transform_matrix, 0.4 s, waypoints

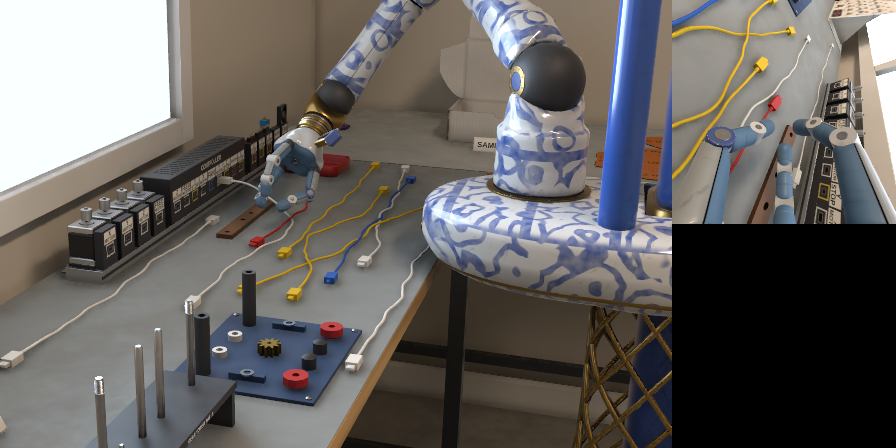R 496 13 60, 20 81 -55, 90 6 42, 25, tips 0 -21 146, 18 10 146, -18 11 146. Base. Camera -40 1513 527, 26 -92 -31, -96 -28 2
matrix: -0.378 0.905 0.197 0.496 0.577 0.063 0.815 0.013 0.725 0.421 -0.546 0.060; gripper: 0.025; thumb: 0.000 -0.021 0.146; index: 0.018 0.010 0.146; middle: -0.018 0.011 0.146
base: 0.000 0.000 0.000

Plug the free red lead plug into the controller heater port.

matrix: -0.442 0.893 0.091 0.491 0.550 0.189 0.813 0.042 0.709 0.409 -0.575 0.041; index: 0.018 0.010 0.145
